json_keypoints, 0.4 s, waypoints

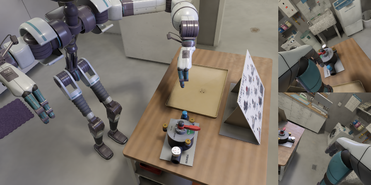R 495 -455 1293, 0 0 -100, 100 0 0, 119, tips 21 -14 152, 30 130 154, 6 130 155. L 682 175 1037, 1 0 -100, -50 87 -1, 45, tips 21 -13 153, 21 -103 155, 9 -54 93. Base. Camera 1124 -569 1795, -52 49 -69, 76 64 -12
{"right": {"points": [495.2, -455.2, 1413.3, 425.8, -455.0, 1293.2, 564.8, -455.1, 1293.4], "thumb": [21.3, -13.6, 151.9], "index": [29.9, 129.6, 153.6], "middle": [5.8, 130.3, 154.5]}, "left": {"points": [680.8, 175.5, 1157.0, 665.5, 203.5, 1036.8, 698.0, 147.0, 1037.1], "thumb": [21.3, -12.8, 153.4], "index": [21.5, -102.6, 154.9], "middle": [8.8, -54.1, 92.9]}, "base": [0.0, 0.0, 0.000]}

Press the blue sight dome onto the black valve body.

{"right": {"points": [495.7, -454.9, 1413.1, 426.3, -454.8, 1293.1, 565.3, -454.9, 1293.2]}, "left": {"points": [680.0, 177.5, 1159.2, 663.8, 205.9, 1039.2, 696.4, 149.2, 1039.2], "thumb": [21.3, -12.5, 153.3], "index": [21.7, -102.4, 154.9], "middle": [8.8, -54.1, 93.1]}, "base": [0.0, 0.1, 0.000]}
